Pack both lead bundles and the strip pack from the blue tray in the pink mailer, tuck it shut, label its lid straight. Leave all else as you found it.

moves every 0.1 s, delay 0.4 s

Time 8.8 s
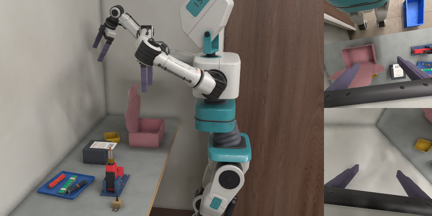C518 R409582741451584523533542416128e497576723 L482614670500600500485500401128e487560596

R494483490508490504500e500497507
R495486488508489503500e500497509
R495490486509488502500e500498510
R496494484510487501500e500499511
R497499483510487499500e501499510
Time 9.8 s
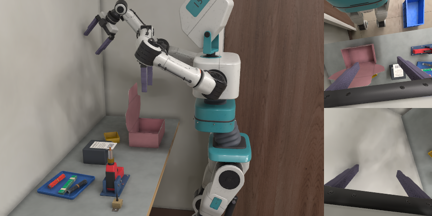C518 R404568730434572524553566447128e497574732 L482614670500600500485500401128e487560596

R504540493509488487500e502499511
R507544497508489486500e502500512
R510547501507491485500e503500512
R513548505505492485500e501500512
R516549509504493484500e503502514
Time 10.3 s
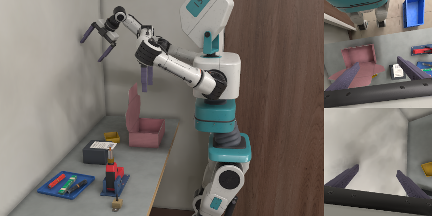C518 R404580722437574524570567476128e498574738 L482614670500600500485500401128e487560596

R519550512504495483500e504502512
R521548514503496483500e503500510
R523545516502498484500e504500511
R524542518501499485500e503501511
R525539519500500485500e503501510
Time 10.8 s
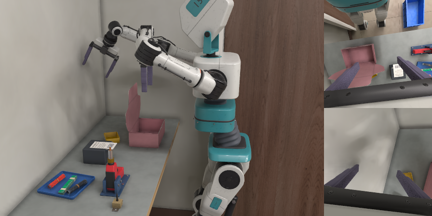C518 R410605723455586525588547497128e499575745 L482614670500600500485500401128e487560596

R525535518499500486500e502501509
R523531517499501488500e502501508
R521526515499501489500e502501506
R520522513499502490500e503500505
R517518511499502492500e501501504
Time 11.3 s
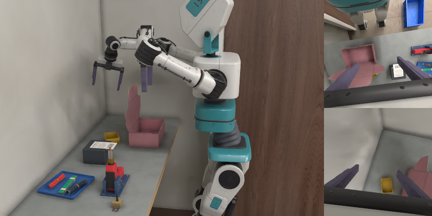C518 R422630733480594528598520503128e500575751 L482614670500600500485500401128e487559596

R514513509500501494500e501501504
R511510507500501495500e501501503
R506506504e501499501
R502503502
hold
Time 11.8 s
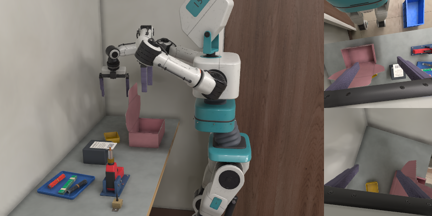C518 R433644741499596527600501500128e502575755 L482614670500600500485500401128e487560596

hold
B501500498
B506500488
B513500473
R500501502 B517499465
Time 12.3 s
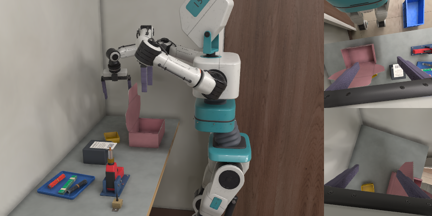C518 R436647743504596527600496499128e502575755 L482614670500600500485500401128e487560596

B515499470
hold
hold
R501498497500500500500
hold
